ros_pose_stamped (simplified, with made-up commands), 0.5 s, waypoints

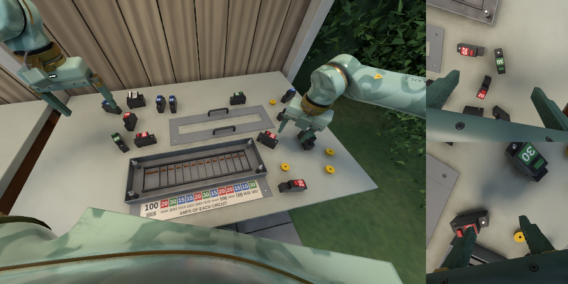R 475 -213 98, 0 0 -100, -42 -91 0, 66. L 387 402 212, -1 0 -100, -41 91 1, 110. Base. Head 9 56. Camera 140 11 492, 55 9 -83, 15 -99 0
right_pose: {position: {x: 0.4749, y: -0.2132, z: 0.0975}, orientation: {x: -0.977, y: 0.213, z: -0.001, w: 0.000}}
right_gripper: {position: 0.0660}
left_pose: {position: {x: 0.3869, y: 0.4024, z: 0.2119}, orientation: {x: 0.209, y: -0.978, z: -0.003, w: 0.007}}
left_gripper: {position: 0.1100}
base: {forward: 0.0000, left: 0.0000, turn_left: 0.000}
head: {pan: 0.155, tilt: 0.983}

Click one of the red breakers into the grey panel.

right_pose: {position: {x: 0.4795, y: -0.1906, z: 0.0574}, orientation: {x: -0.975, y: 0.224, z: -0.003, w: 0.006}}
left_pose: {position: {x: 0.3863, y: 0.4022, z: 0.2115}, orientation: {x: 0.209, y: -0.978, z: -0.003, w: 0.007}}
base: {forward: -0.0001, left: 0.0001, turn_left: 0.000}
head: {pan: 0.152, tilt: 0.982}
